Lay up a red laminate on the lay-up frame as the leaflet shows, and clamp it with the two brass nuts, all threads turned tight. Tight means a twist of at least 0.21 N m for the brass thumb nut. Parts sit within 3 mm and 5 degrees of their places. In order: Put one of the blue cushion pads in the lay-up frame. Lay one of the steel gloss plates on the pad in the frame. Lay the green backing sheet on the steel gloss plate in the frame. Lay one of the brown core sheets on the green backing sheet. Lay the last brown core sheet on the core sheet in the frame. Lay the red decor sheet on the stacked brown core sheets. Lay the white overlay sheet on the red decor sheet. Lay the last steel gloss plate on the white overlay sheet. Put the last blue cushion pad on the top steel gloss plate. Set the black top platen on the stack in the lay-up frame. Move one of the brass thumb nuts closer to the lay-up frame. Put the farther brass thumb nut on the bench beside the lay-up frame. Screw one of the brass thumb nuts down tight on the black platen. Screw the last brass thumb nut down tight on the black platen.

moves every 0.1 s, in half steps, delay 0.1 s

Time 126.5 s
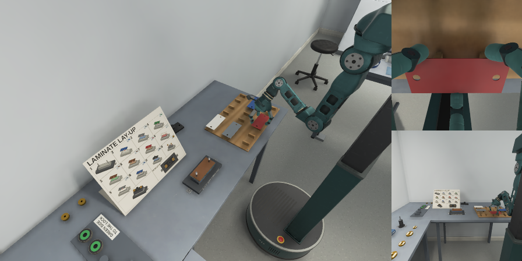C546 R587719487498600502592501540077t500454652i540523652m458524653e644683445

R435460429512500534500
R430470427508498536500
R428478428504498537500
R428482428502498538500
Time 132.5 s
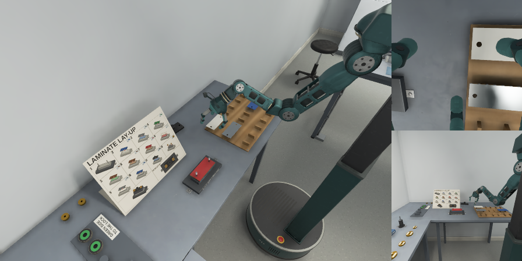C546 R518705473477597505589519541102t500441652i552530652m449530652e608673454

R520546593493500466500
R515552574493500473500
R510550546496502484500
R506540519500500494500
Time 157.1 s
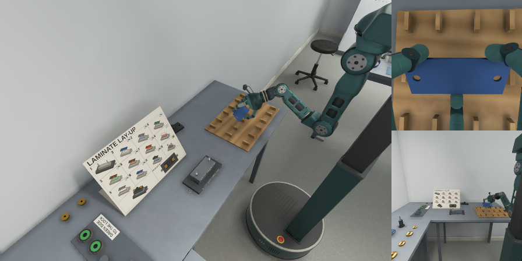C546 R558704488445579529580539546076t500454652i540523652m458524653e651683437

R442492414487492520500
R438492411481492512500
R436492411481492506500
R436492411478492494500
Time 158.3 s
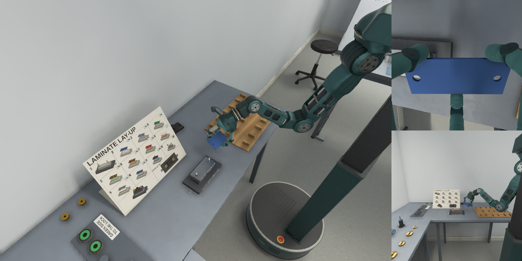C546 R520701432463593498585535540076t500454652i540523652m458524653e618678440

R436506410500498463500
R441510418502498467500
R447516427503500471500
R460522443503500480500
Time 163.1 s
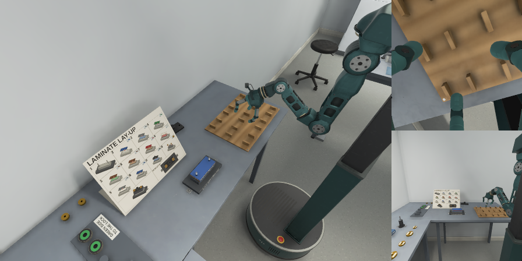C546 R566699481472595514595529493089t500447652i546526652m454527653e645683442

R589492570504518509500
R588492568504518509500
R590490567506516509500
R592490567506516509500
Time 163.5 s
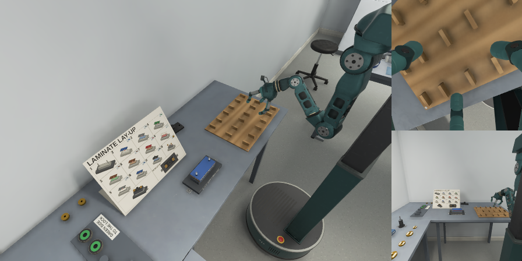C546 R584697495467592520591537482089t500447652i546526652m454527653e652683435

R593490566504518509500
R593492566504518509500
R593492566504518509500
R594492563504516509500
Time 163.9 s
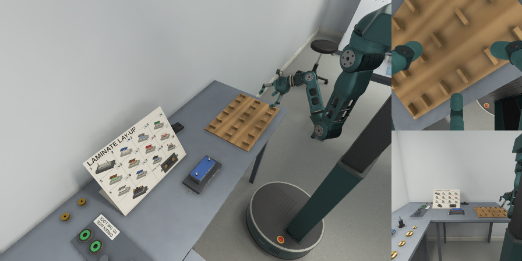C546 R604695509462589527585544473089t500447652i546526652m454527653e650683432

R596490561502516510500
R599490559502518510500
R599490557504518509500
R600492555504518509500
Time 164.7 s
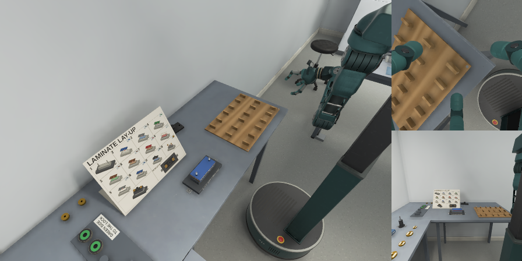C546 R645690533457581540569558456089t500447652i546526652m454527653e652683448

R602492545504516509500
R603490542504518509500
R603490542504518509500
R603492541504518509500
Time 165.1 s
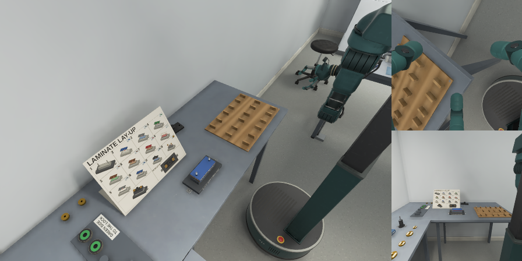C546 R666688542456577547558564450089t500447652i546526652m454527653e662681458

R603492541502518510500
R602492539501516508500
R595492537503514507500
R575494530502512506500
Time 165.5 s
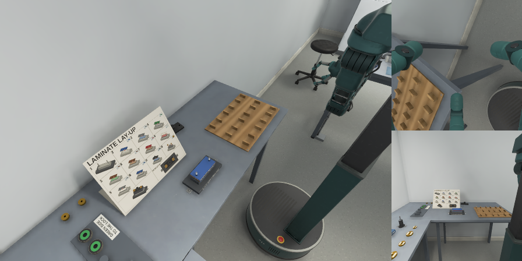C546 R688686551456573553548569445089t500447652i546526652m454527653e674676466

R551494520501510504500
R528496510501506502500
hold
hold
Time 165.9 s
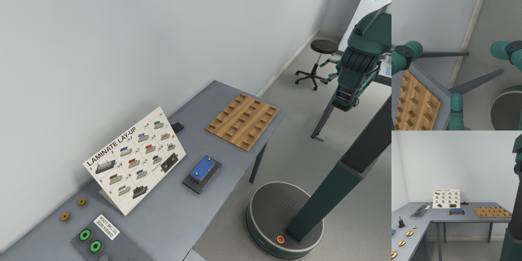C546 R697685555457571556542571443089t500447652i546526652m454527653e681671470

hold
hold
B500500502
B500500507
B500500513
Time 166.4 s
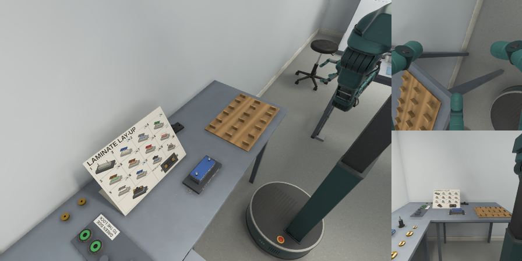C546 R697686555457571556543571443089t500447652i546526652m454527653e681671470

B500500519
B500500524
R498500501 B500500530
B500500535
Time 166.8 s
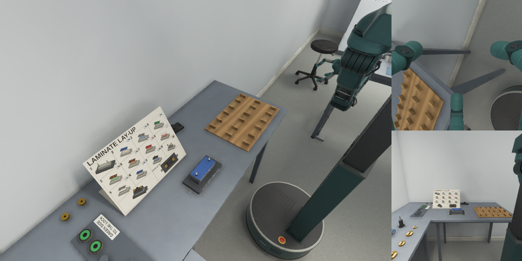C546 R691686556455571554545571446089t500447652i546526652m454527653e679671470

R498500501 B500500540
B500500544
B500500549
B500500554
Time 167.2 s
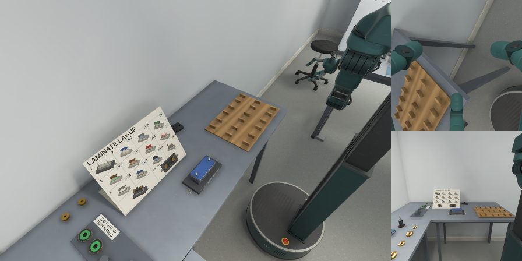C546 R676686559449571549551571451089t500447652i546526652m454527653e673671472

B500500559
R498500500 B501500563
B501500567
B500500571
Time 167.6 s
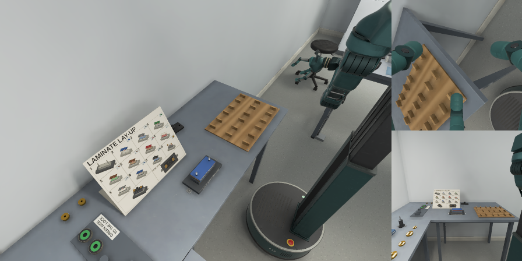C546 R653686559441571540558571460089t500447652i546526652m454527653e666671473

B500500574
B500500576
B501500579
B501500583
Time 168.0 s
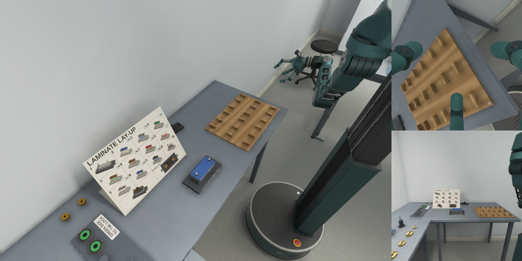C546 R625686555434571526566571473089t500447652i546526652m454527653e655671473

B501500585
R498500499 B500500587
B500500588
B500500589
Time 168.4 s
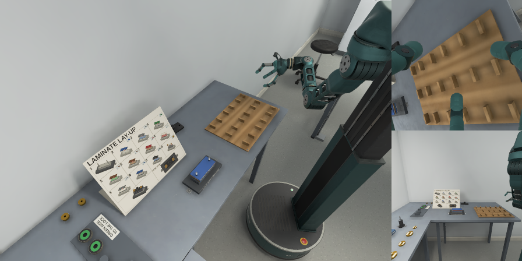C546 R595686542430571510570571490089t500447652i546526652m454527653e644671470

B500500590
B500500591
B501500591
B501500591
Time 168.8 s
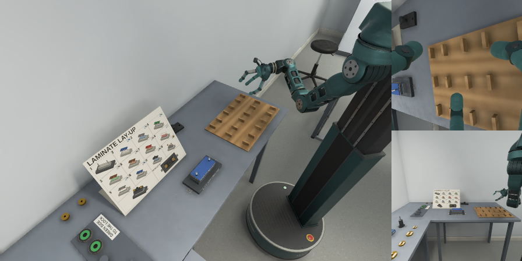C546 R567686521430571491570571508089t500447652i546526652m454527653e633671464

B500500590
B500500590
B500500587
B501500586
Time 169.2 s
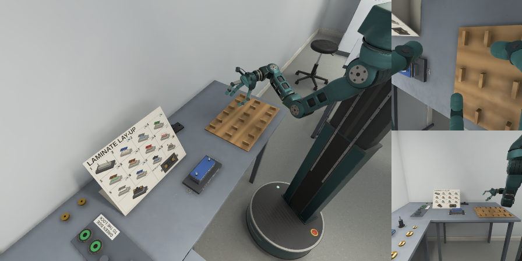C546 R545686493435571474566571526089t500447652i546526652m454527653e624671456

B500499584
B500499582
B500499579
B501499576
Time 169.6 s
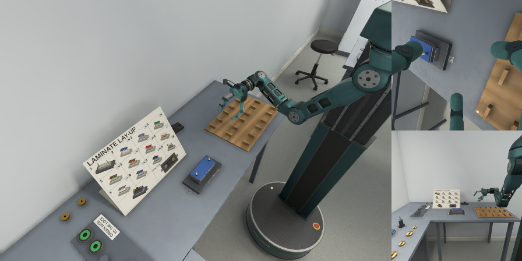C546 R532686463443571458557571542089t500447652i546526652m454527653e618671446

B501499573
B501499570
B500499565
B500499561
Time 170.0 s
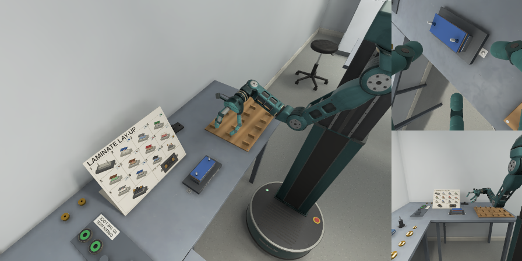C546 R527686435453571447547571553089t500447652i546526652m454527653e614671436

B500499557
B501499553
B501499548
R500500500 B500499543
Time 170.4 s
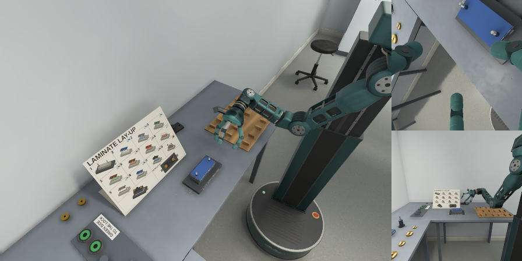C546 R528686412463571440538571560089t500447652i546526652m454527653e613671428

B500499538
B500499532
R502498504 B501499527
B501499522
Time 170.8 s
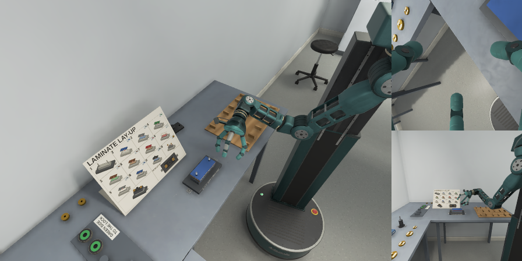C546 R530686397470571436531571564089t500447652i546526652m454527653e613671422

B501499517
R498500500 B500499512
hold
R500500502 B502499498
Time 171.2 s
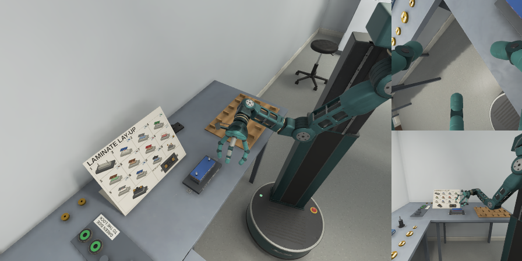C546 R532685390473571435527571565089t500447652i546526652m454527653e614671420

B507499490
B513499482
B520499475
R498502496 B526499469
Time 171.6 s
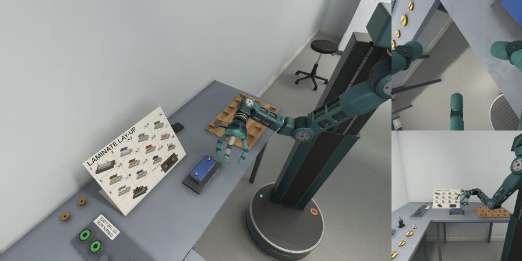C546 R530685393471571435529571564089t500447652i546526652m454527653e612671419

B532499464
B537498458
B542498449
B546498443
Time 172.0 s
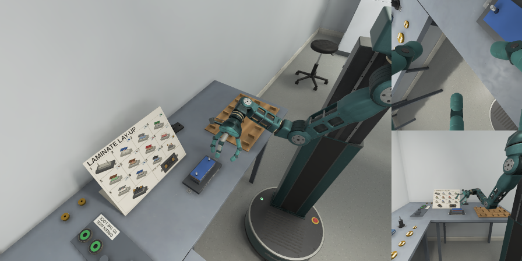C546 R522685398463571440537571560089t500447652i546526652m454527653e607671414

R498502500500502500500 B550498437
B553497431
B556497425
R498500500 B557497423
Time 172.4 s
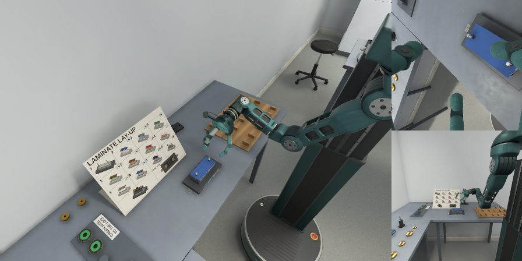C546 R511686407451571449549571551089t500447652i546526652m454527653e598672405

B560496419
B560496416
B560496416
B560496417
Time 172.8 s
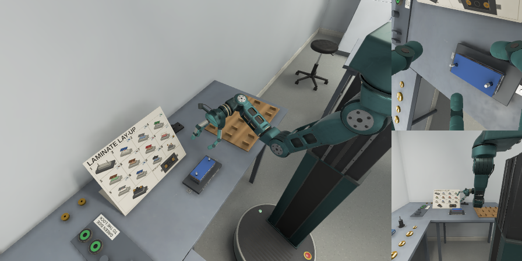C546 R501685420441571462559571538089t500447652i546526652m454527653e585672398

B559496418
B557496420
B554496423
B550496429
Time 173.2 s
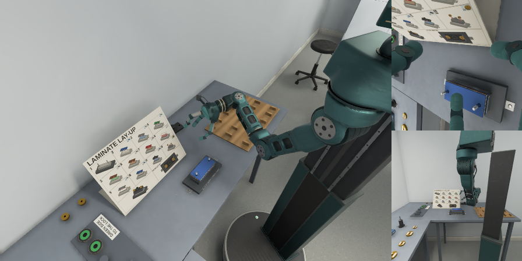C546 R494685436433571477567571523089t500447652i546526652m454527653e570671395

B547497434
B543497441
B538498448
R500500500 B532498456
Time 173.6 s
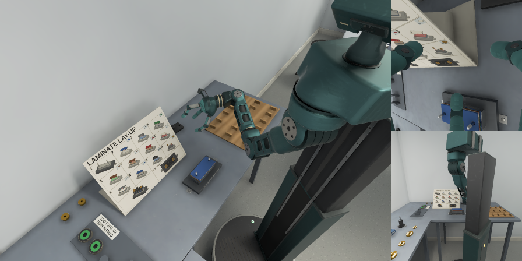C546 R491686451430571491570571509089t500447652i546526652m454527653e558671395

B527499465
B521499473
B515499481
R501498498 B508499488
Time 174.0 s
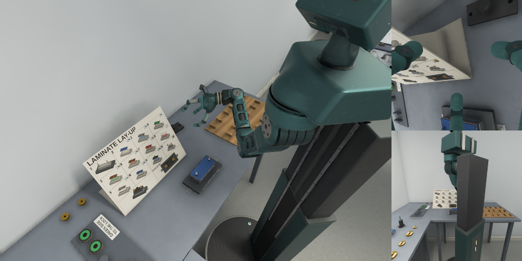C546 R491686459429571499571571501089t500447652i546526652m454527653e551671396

hold
R501498498500498500500
hold
hold
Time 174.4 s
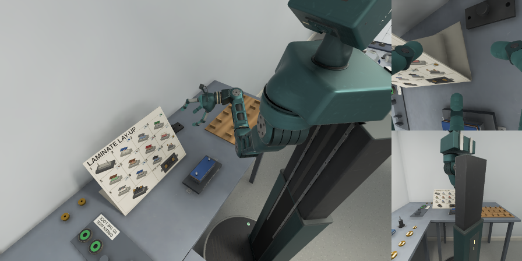C546 R490686460429571500571571500089t500447652i546526652m454527653e549671396

hold
hold
hold
hold
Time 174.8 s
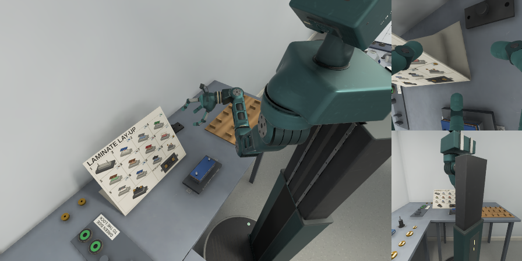C546 R491685461429571500571571500089t500447652i546526652m454527653e549671397

hold
R500506500e500506500
R500520500e500520500
R500536500e500536500
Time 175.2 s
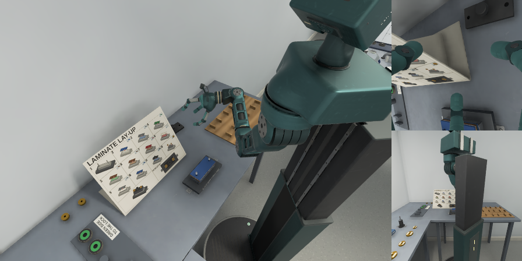C546 R491686461429571500571571500089t500447652i546526652m454527653e550672397

R500548500e500544500
R500554500e501546498
R500552500e499546497
R500546500e500544500
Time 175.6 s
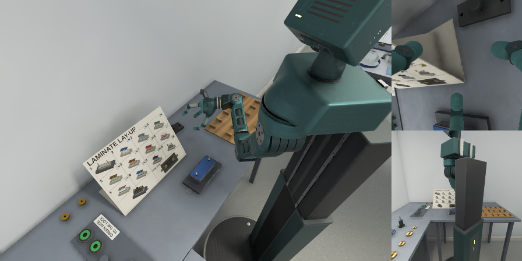C546 R491695461429571500571571500089t500447652i546526652m454527653e550680396

R500542500e500544500
R500544500e500544500
R500542500e500544500
R500538500e500544500
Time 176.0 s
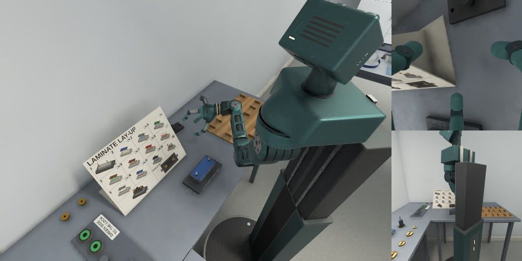C546 R491705461429571500571571500089t500447652i546526652m454527653e550689396

R500526500e499540502
hold
hold
hold
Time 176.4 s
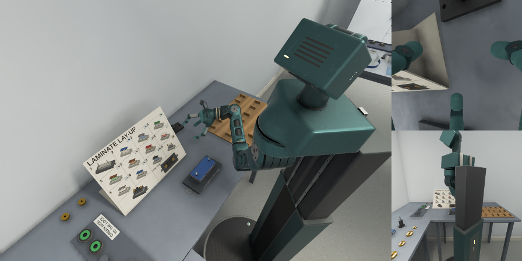C546 R491711461429571500571571500089t500447652i546526652m454527653e550697397

hold
hold
R488500509t500504501i497498501m503498500
R472496518t500509501i492495501m508496500
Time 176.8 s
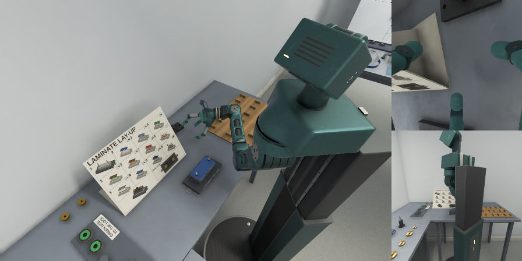C546 R491710461429571500571571500089t500447652i546526652m454527653e550696397

R455492531t500512500i489494500m510494499
R441490544500498500500t500512500i490494500m510494500
R431488552t500503500i494497500
R427488554t500504499i495497499m505497499
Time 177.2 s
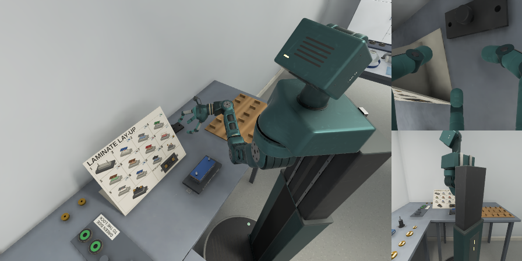C546 R481709468429571498571571501065t500460653i535520652m464521652e545692403

R432496547502500501500t500503500i498499500m501499500
R439508538t500501500m501499500
R459520522t500504499i494497499m506497499
R476524509t500502500i498499500m501499500
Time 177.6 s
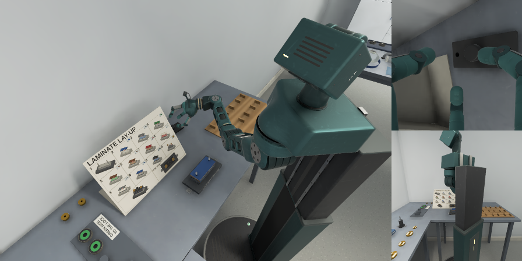C546 R467709477429570498570571501059t500462652i532519652m467519652e538681414

R490518501t500502500i498499500m502499500
Rt500506499i494496499m506496499
Rt500501500i498499500m502499500
Ri502501501m499500501
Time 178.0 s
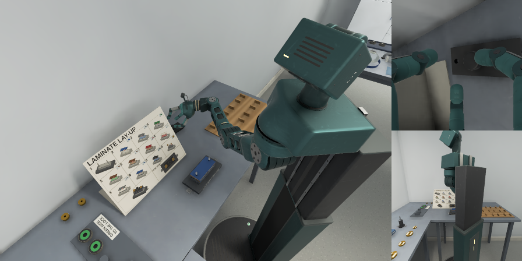C546 R465712478429570499570571501048t500467652i527516652m472516652e536679415

R500502500t500497501
R495514501
R487524502i501501500
R481534500
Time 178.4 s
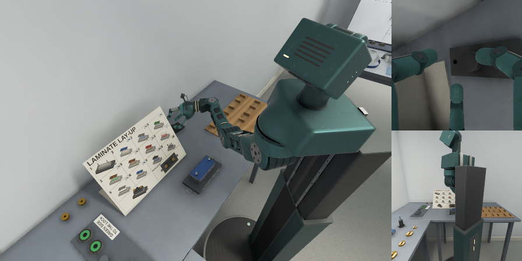C546 R464714478429571499571571501053t500465652i530517653m470518653e536679415

R481538500
R484536500
R487528502
R493516500
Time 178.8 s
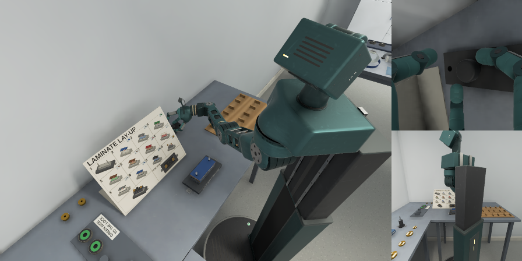C546 R461721478429570499570571501053t500465652i530517653m470518653e533675418

hold
hold
hold
Ri493496502m507496502
hold
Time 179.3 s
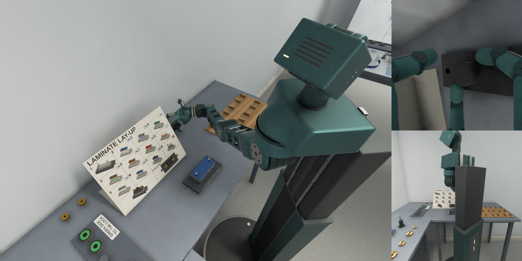C546 R460722478429570499570571501053t500465652i530517653m470518653e532672419

Ri492496501m508495501
Ri490494499m510494499
Ri489494498m511494498
Ri489494498m509495498
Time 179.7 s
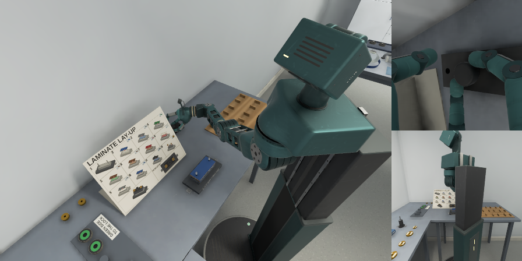C546 R460722478429571499571571501039t500465653i522512654m479512654e532673419

Ri488493496m512493496
hold
Ri489494496
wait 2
R500480500
R500456500
R498424499
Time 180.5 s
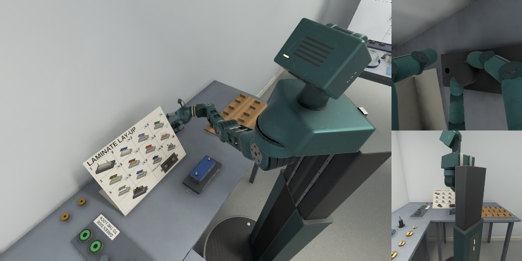C546 R460722478429571499571571501038t500465653i521512655m480512655e532674419

R499402497500498500500
R499386497
R500384500500498500500
R498384499500496500500
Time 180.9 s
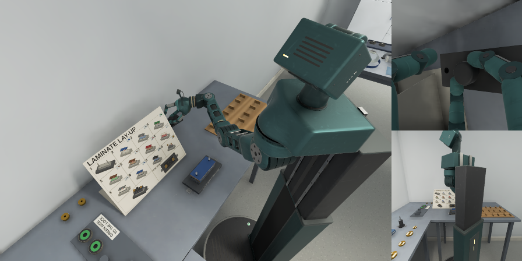C546 R460703478429571498571571502038t500465653i521512656m480512655e533677416

R496382500500496500500
R497382498500496500500
R496382495500496500500
R501386487500496500500
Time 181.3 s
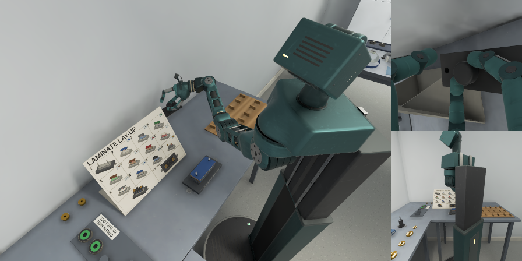C546 R459679478430571497571570503038t500465653i521512656m480511655e531671420

R509388477
R523400458499496502500
R535418439
R548450421500496500500
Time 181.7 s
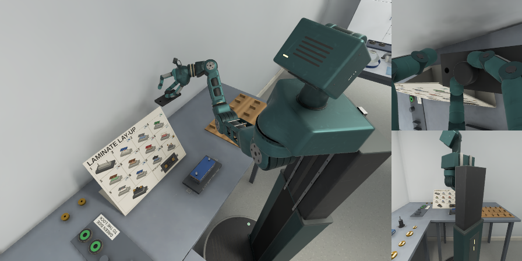C546 R461657473430571495571570505038t500465653i521512656m480511655e531665424

R558480409500496500500
R561514406500494500500
R559534410
R559552414497496501500
